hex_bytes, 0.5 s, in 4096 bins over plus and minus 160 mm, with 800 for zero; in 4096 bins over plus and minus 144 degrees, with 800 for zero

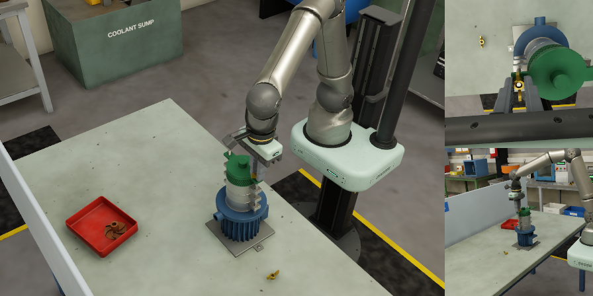R 93 837 850, 0 100 0, -60 0 80, 14. Base. Camera 1117, 0 66 75, 100 -1 0

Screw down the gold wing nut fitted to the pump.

8008008008008008008B1800800800
